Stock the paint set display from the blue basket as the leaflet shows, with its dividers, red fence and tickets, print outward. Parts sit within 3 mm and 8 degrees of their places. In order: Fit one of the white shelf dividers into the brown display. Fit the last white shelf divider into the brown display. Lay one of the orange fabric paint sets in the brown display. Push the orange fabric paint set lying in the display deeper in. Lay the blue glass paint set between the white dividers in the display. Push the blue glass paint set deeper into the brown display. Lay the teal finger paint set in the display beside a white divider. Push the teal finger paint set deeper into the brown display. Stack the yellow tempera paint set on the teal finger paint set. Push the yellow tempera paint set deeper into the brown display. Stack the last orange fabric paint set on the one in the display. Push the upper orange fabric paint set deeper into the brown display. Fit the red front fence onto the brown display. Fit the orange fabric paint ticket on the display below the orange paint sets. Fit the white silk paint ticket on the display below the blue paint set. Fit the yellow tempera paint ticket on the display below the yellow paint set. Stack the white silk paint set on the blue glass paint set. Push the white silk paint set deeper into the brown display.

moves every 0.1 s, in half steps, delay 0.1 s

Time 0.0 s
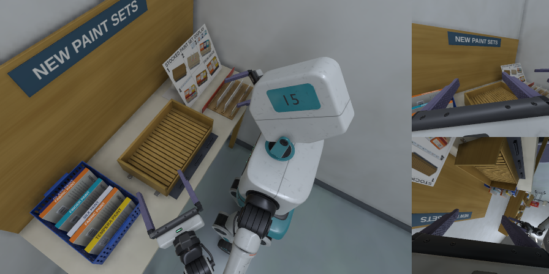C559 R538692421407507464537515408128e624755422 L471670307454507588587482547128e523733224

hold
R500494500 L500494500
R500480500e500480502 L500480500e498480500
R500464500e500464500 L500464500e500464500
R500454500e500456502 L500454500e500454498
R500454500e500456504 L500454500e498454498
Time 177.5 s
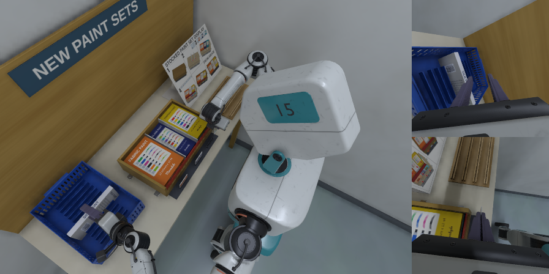C559 R525743404520591535586500449002e556665436 L401718295419540543474410534045e489676200

R473548467491500505500
R485542485491498505500
R494526495
R498512500498500502500
hold
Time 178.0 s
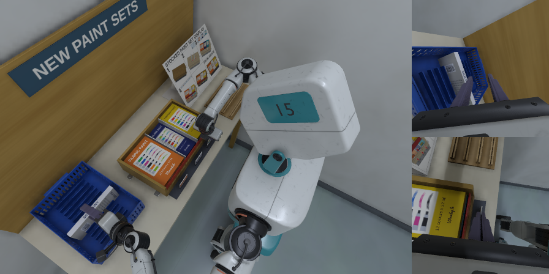C559 R520752397518594530586500450002e553670434 L401717295419540543474410534045e489676200

hold
R500500500
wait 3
R500502500
R500506500
R500510500
R500512500500500502500
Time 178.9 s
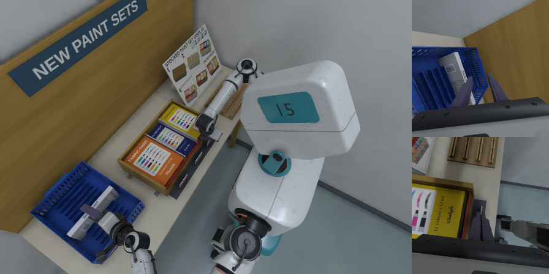C559 R519753397517594530586500450002e552671434 L401718295419540543474410534045e489676200

R502508500
R504504504
R504502504502500498500
R500502502507500495500
R500504502511500493500
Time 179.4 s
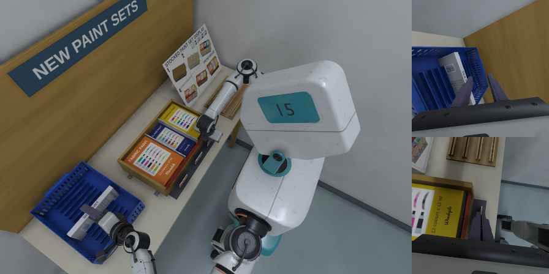C559 R520755397518593531586500450002e552672434 L401717295419540543474410534045e489676200

R500508500509500495500
R500510500506500499500
R500510500
R500508500
hold
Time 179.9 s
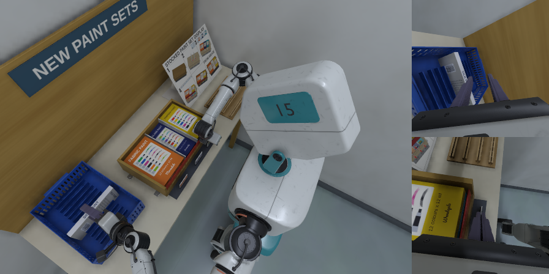C559 R520757397520591535586501450002e548673431 L401718295419540543474410534045e489676200

R500502500
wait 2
R500500500500500498512 L501502508492496497489
L503504516484492495500
L506506527479488490500
R500496500 L507508529475484488500
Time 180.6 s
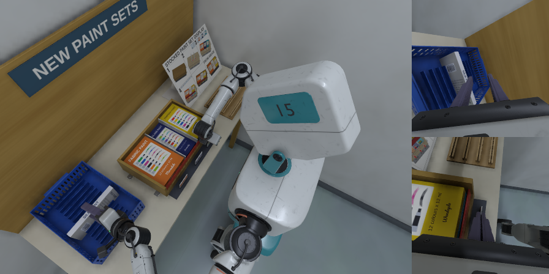C559 R520757397521591536586500450014e548673431 L402718298419545537470413539045e482675205

R500472500 L509510531471482487500
R498444500 L509510531469484487500
R500416500e512444503 L509508531471484487500e437468593
R500398500500500502508e516416497 L509508529471482487500
R498390502500498502500e523400492 L509506529471482487500
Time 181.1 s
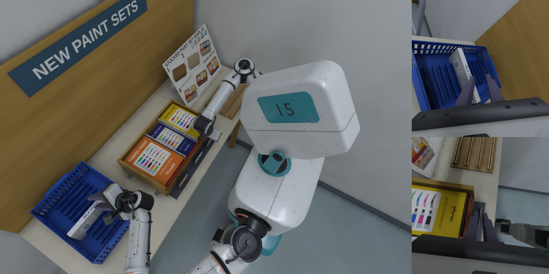C559 R519742397520591535586501450014e550661432 L404721306421561510453430554034e464668229

R495392506498496504500e535412495 L511506529469484487500
R490406517495490514500e557438511 L511506531469484487500
R485424529494484524500 L511504531471484489500
R483436533493480530500 L513504531471484489500
R481442532493478532500 L513504531471484487500
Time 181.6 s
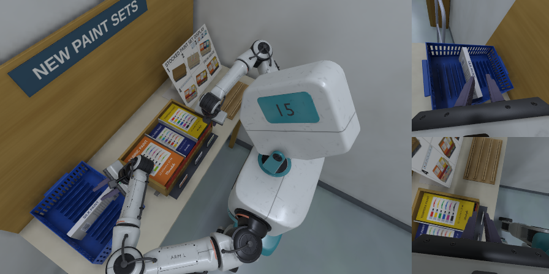C559 R517717401504594533590511458022e567646436 L407722315430568479437454562034e457663257

R481444532491478529500 L511504531471482487500
R481444532491478529500 L511504531471482487500
R479444532493478530500 L513504531471484487500e517502604
R481444530493478530500 L513502531471486489500e527496605
R481442530491480531500 L511504531473484490500e536502610
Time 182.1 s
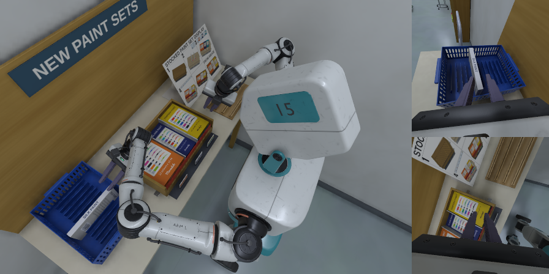C559 R512701410470593523590535476022e591651442 L411723323444566450423481560034e460663287

R483442531491480529500 L511508531473484490500e546514611
R483448529494482526500 L510518527477488492500
R486458521494484522500 L508528521482490494500
R491472513497488516500 L503530510
R495482510499494510500 L500524504498500500500
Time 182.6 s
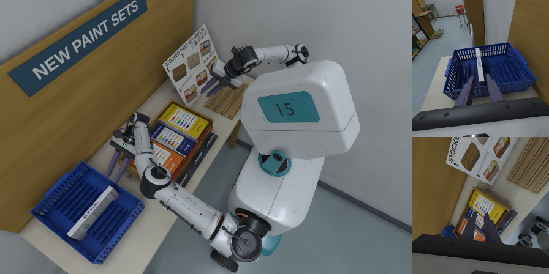C559 R508688417446584509583555488022e607659443 L414728330457557430415500552034e471672310

R498490504 L498512500500500500500
hold
R500500500500500500500
hold
hold
hold
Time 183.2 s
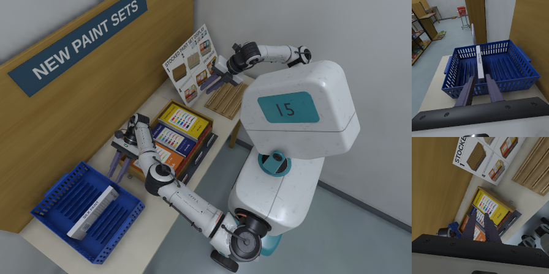C559 R507686418443582508581558489022e608659443 L414730330457557430415500552034e471673310

L491514489
L484528478
L479536468
L477534464502500500500
L477532464
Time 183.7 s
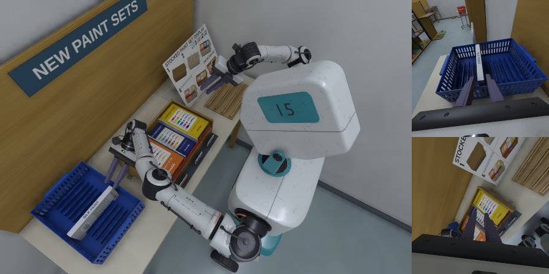C559 R507686418443582508581557489022e608659443 L410737324457558430415500552034e468676306

L479528466
L484522474
L491514485
L497506494
hold
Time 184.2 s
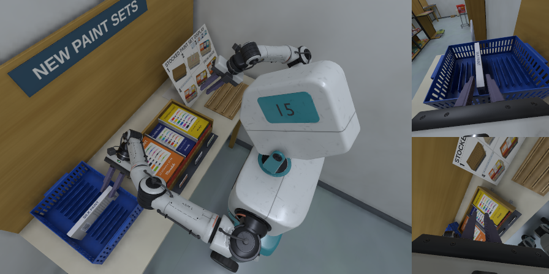C559 R507686418443582508581557489022e608659443 L406742318457558430415499552034e465678301

hold
L500500500500502500483
hold
hold
hold
hold
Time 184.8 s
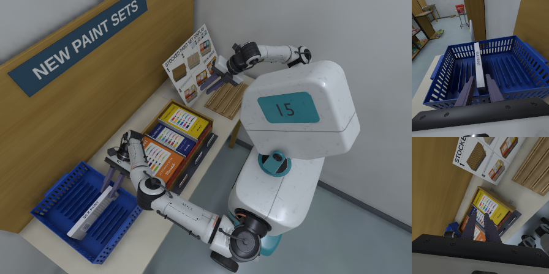C559 R507686418443582508581557489022e608659443 L406742318457558431415499553021e465678301

hold
hold
L500500500500500500496
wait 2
L500472500
L498442500e497458492
R500500500 L496412500504502502500
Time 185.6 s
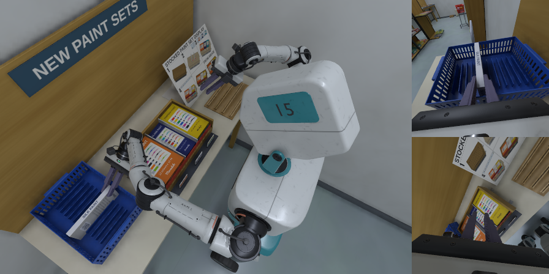C559 R507686418443582508581557489022e608659443 L406737318457559431415500553020e464673299

L496400502508504505500
L490410501515510509500
L484430501523514514500
L482448500527516516500
L484456503527518514500e491458425
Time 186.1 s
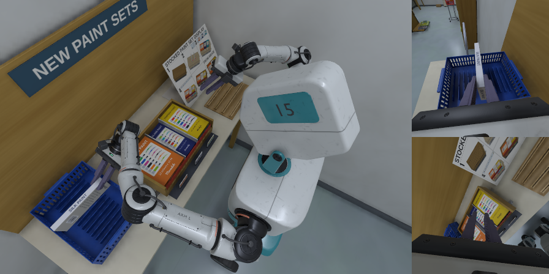C559 R507686418443582508581557489022e608659443 L403715319444565448422481560020e460657283

L484460505527518514500e494466427
L484460505527516516500e498474428
L484460503527516514500e501480426
L484458503527516514500
L486462503523514514500
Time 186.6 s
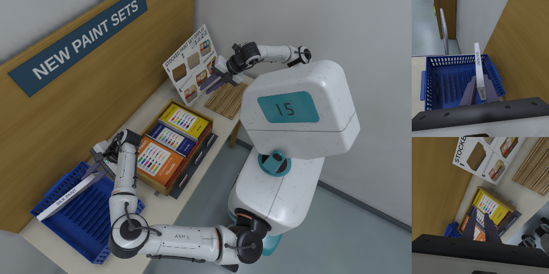C559 R507686418443582508581557489022e608659443 L398705320429567478438455564020e460650262

L490470503517512512500
L492478503513508509500
L496486502509504507500
hold
L500496500
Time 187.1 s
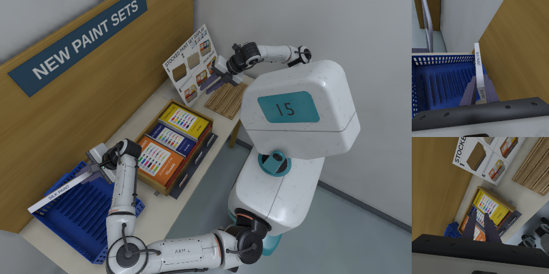C559 R507686418443582508581557489022e608659443 L396700320423564490445443562020e460650253

hold
L500498500500502502500
hold
hold
hold
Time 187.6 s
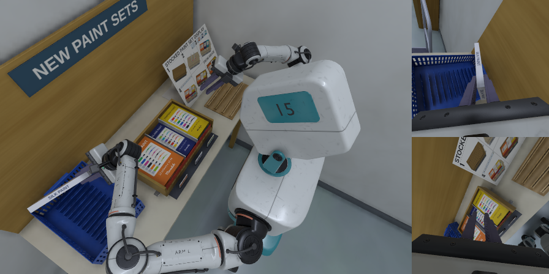C559 R507686418443582508581557489022e608659443 L396700320423564491446443562020e461650252

hold
B497500499
B488500495
B475500489
B462501484
B452501480
B444501477
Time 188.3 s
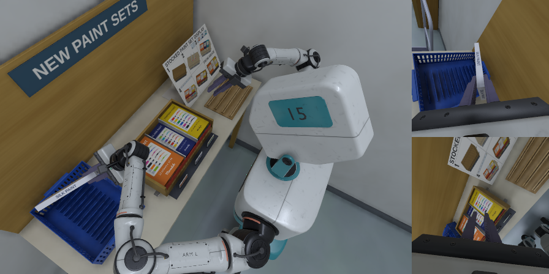C559 R521686414444582510581557486022e627659433 L407700321423564494448443564020e471650250

L502496500 B439501475
R504498500 B438501474
L502496500 B439502474
R500500500 B443502476
B450501479
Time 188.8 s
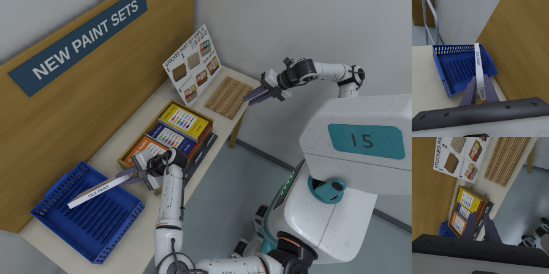C559 R560686401445582516579558478022e667659410 L437699319423563501455443569020e494650242

B460500483
R496502502 L498502500 B471500487
B483500492
B494500494
L496500502 B499500485
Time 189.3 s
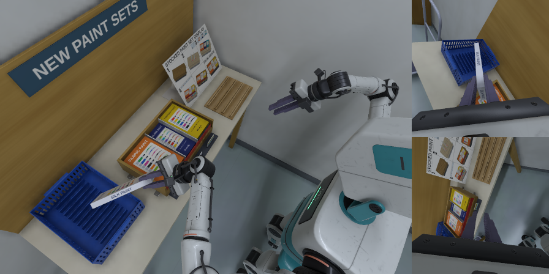C559 R580686392445582519578558474022e683659399 L453700317423563505458443571020e503650239

B499500468
R506500503 L504496504 B497501452
L506494505 B495501444
B494500447
B496500459
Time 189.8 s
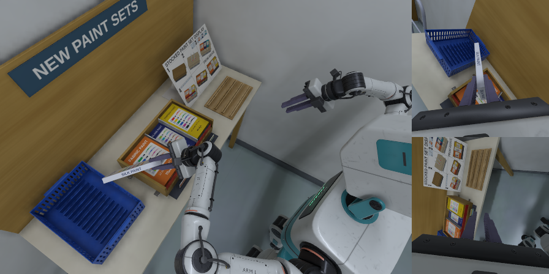C559 R599686397449582527573557463022e705659386 L462700342425564517469443576020e500650259

B498500476
L498500498
R496500500 L496500496
hold
hold
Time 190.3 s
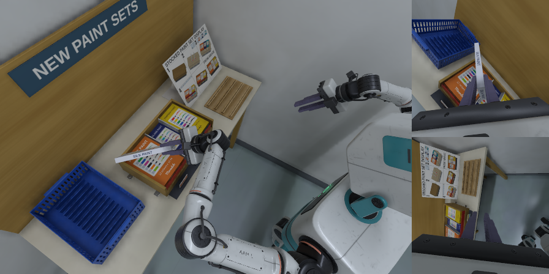C559 R607686398451582530571557459022e709659382 L467700351426564521474443578020e500650263

hold
R480500498 L507506507508504503500
R456500494 L513516511518510504500
R432500492 L517528516524514502500
R419498491 L522532518528516502500
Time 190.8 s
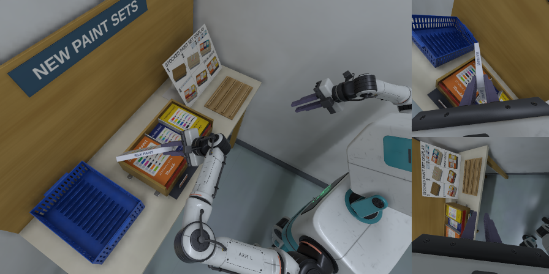C559 R600686397451582530571557458022e702656386 L469702353426560531479436574020e498654259

R412498492 L526532520530516503500
R411498490e416466519 L528534521532516503500
R409500490 L528534521532516503500
R409498490 L528534519530518503500
R409500490 L529534517530518503500
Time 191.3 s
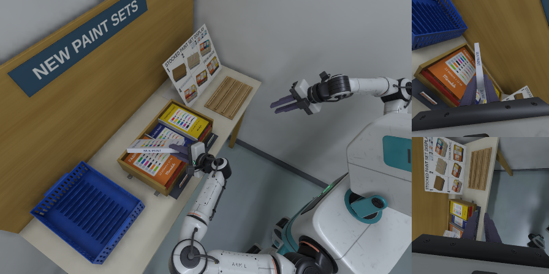C559 R576686395451582530571557458022e678647391 L476712358432546558491417555020e494665250

R409498490 L529532515530516503500
R409498490 L531532515530516503500
R409498490 L531532515530516503500
R408498492e417486483 L531532513528516502500
R410498492500500502500 L531532511528516504500
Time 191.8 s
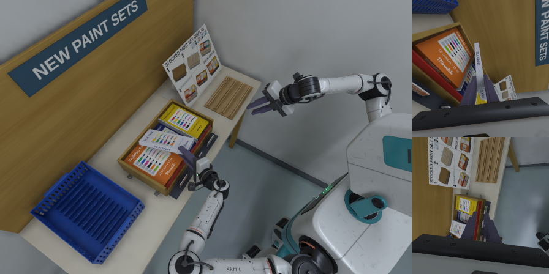C559 R550685392451582529571557458022e653644388 L484722362443525578499405530020e494679246

R415498490 L531532511530516505500
R419498491 L531530511530516503500e505546507
R428498492 L531526511526514502500
R444498493 L527522508522512502500
R464496497 L520514506516508501500
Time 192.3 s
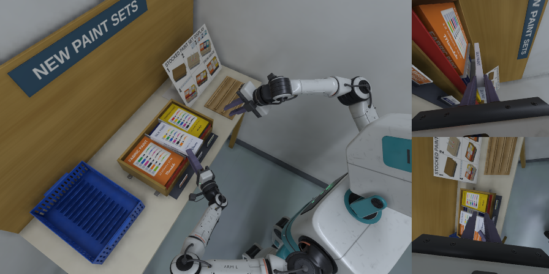C559 R529685390451582529571557458022e633644381 L492731365455503589503400505020e495691247

R478498498 L510508503512506503500
R490500499 L506502503
hold
hold
hold
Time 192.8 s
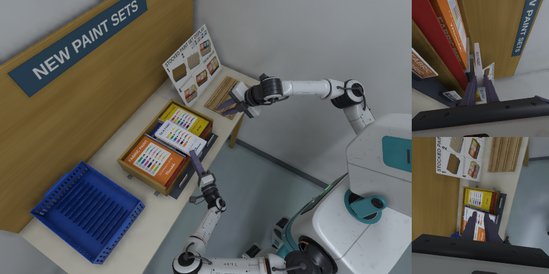C559 R524685389451582529570557458022e631644380 L494733366458497591504400498020e496693248

R500498500
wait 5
L500496498
hold
hold
hold
L500500498
L500504496
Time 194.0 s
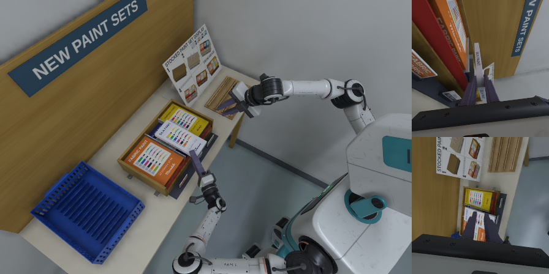C559 R524685389451582529570557458022e631644380 L494733366458497591504400498020e496693248

L501504494
L502504496
L502512498
L500520500502502500500
L500524500
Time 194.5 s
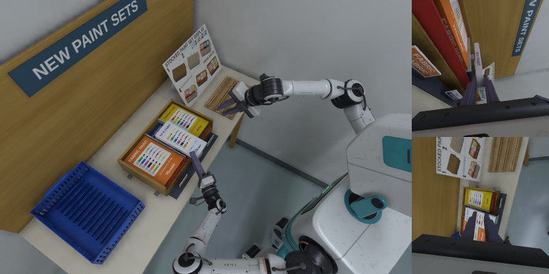C559 R524685389451582529570557458022e631644380 L495736365458497591504400498020e496695248

L500520500500500496500
L500514500497498492500
L500514498491500485500
L500514498491500485500
L500516496491500487500
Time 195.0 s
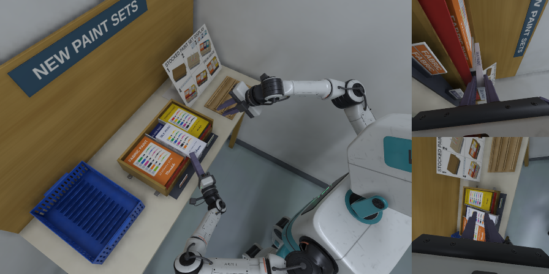C559 R525685389451582529570557458022e631644380 L495737365459500591499400500021e496695248

hold
hold
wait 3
L500504498498500498500
L500494498500500502500e498490502
L502482498503500506500
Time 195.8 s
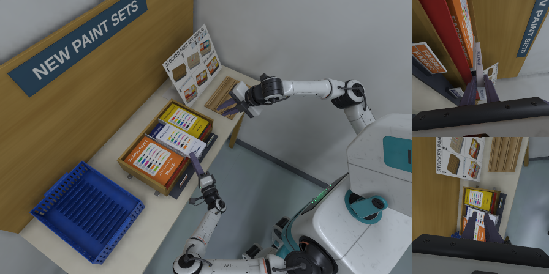C559 R524685389451582529570557458022e631644380 L494737365459502591498400501021e496694247

L502474500507500509500
L500476500507500509500
L498484500505500509500
L500490500
hold
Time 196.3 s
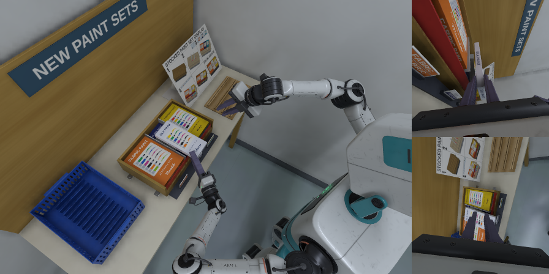C559 R524685389451582529570557458022e631644380 L495733365459496591504400498020e496693247

hold
hold
hold
hold
L500500500
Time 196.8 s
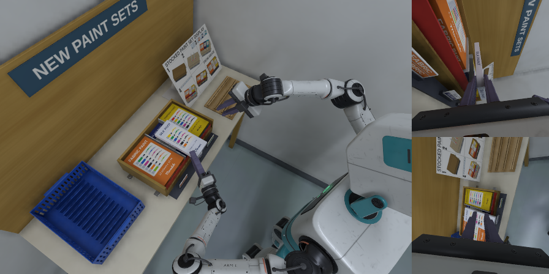C559 R524685389451582529570557458022e631644380 L495733365459496591504400498020e496693247

L500504500
L502504500
L502504500
L502510500
L502520500502502500500
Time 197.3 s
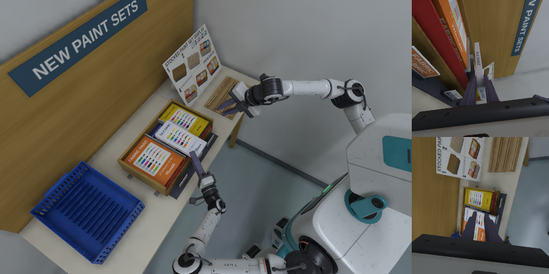C559 R524685389451582529570557458022e631644380 L495734365459496591505400498020e496694248

L500524500502500498500
L498522500500500496500
L500512500497500492500
L500502500493500489500
L500496500495500491500
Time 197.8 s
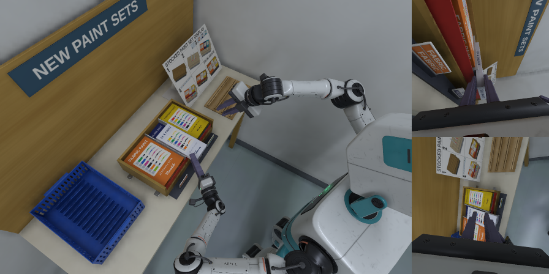C559 R524685389451582529570557458022e631644380 L495739365459501591499400500020e496695247

L500498500499500494500
L500498500500500496500
hold
hold
hold
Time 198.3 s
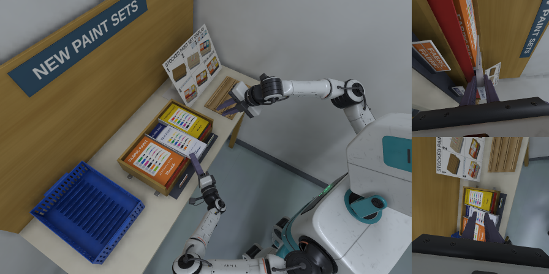C559 R524685389451582529570557458022e631644380 L495739365459505591494400503020e496694247

hold
L500500500500500500530
hold
hold
hold
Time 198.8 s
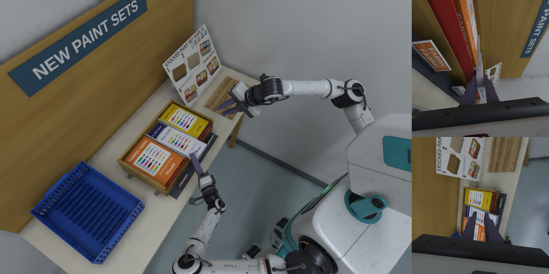C559 R524685389451582529570557458022e631644380 L495739365460506591493400504037e496694247

hold
hold
L513502491
L534500479e500500496
L553494473e500500498
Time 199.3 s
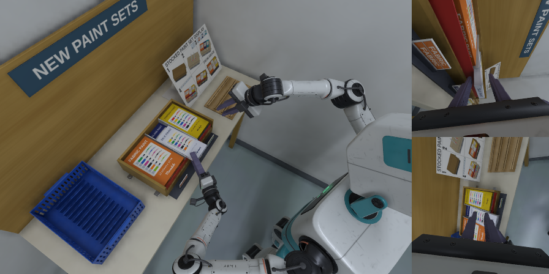C559 R524685389451582529570557458022e631644380 L498739363460506591494400503050e496694246

L568488478498500498500
L562484500496498496500
L537476535495498493500
L514480547495500493500
L499486536496500496500
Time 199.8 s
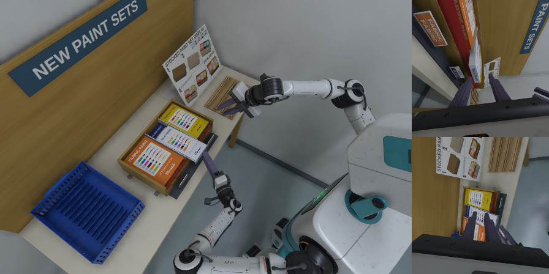C559 R524685389451582529570557458022e631644380 L510734366459511591490401507050e496694252

L490494519
L489498509
L491500505
L494500503
L494500503
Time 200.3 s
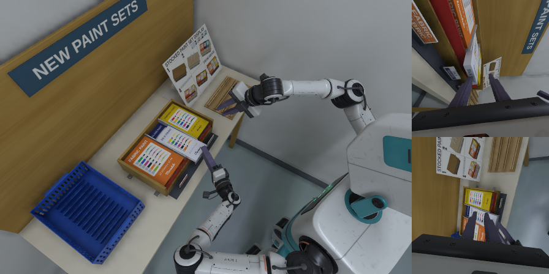C559 R524685389451582529570557458022e631644380 L508734369459512590489401507050e496693253

L492500503
L490500505
L491500505e499494506
L491500505
L493500505
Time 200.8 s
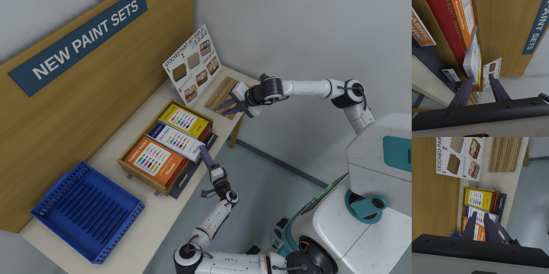C559 R524685389451582529570557458022e631644380 L506734370459512590489401507050e496692254

L492500503
L492500503
L491500505
L491500505
L491500505
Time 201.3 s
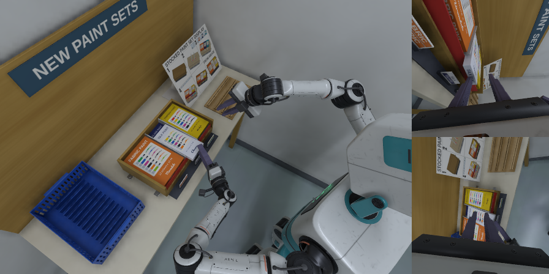C559 R524685389451582529570557458022e631644380 L504734371459512590489401507050e496692254

L491500505
L491500505
L494500503
L494500503
L491500505
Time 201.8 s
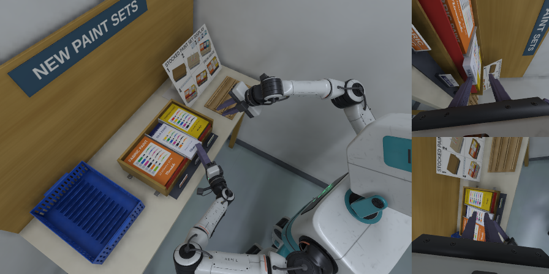C559 R524685389451582529570557458022e631644380 L502734373459512590489401507050e496692254

L491500505
L491500505
L491500505
L491500505
L494500503
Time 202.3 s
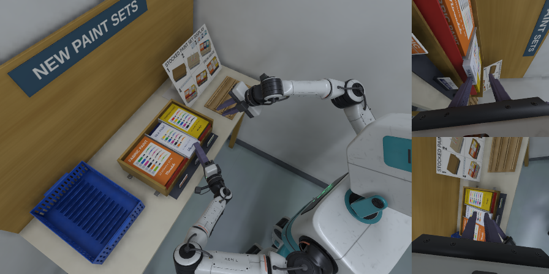C559 R524685389451582529570557458022e631644380 L500734374459512590489401507050e496692254

L494500503
L491500505
L491500505
L491500505
L492500503
